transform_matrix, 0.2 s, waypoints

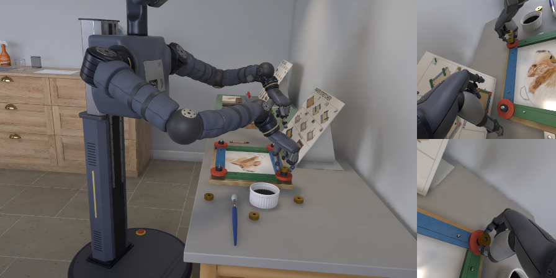R 604 36 65, 1 1 -100, 99 14 1, 12, tips 12 27 124, 15 64 125, 7 45 63, -10 43 56, -22 42 51. L 511 300 152, 0 0 -100, -82 58 0, 72, tips 15 12 123, 15 -106 124, 6 -44 76, -10 -40 66, -22 -39 60. Base. Camera 741 -1054 501, -34 89 -31, 93 37 4
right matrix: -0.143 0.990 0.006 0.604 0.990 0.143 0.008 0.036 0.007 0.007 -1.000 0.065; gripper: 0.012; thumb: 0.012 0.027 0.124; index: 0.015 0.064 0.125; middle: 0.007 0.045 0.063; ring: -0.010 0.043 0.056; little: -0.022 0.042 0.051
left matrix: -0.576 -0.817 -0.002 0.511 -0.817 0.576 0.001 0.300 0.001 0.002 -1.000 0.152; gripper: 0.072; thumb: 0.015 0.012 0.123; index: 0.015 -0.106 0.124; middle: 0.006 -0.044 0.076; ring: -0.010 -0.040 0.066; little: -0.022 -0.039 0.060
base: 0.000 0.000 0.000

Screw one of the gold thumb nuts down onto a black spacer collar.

right matrix: -0.131 0.991 0.006 0.604 0.991 0.131 0.008 0.036 0.007 0.007 -1.000 0.066; gripper: 0.000; thumb: 0.023 0.049 0.117; index: 0.018 0.046 0.119; middle: 0.007 0.044 0.063
left matrix: -0.576 -0.817 -0.002 0.510 -0.817 0.576 0.001 0.300 0.000 0.002 -1.000 0.152; gripper: 0.066; thumb: 0.015 0.007 0.124; index: 0.015 -0.097 0.125; middle: 0.006 -0.044 0.074; ring: -0.010 -0.040 0.065
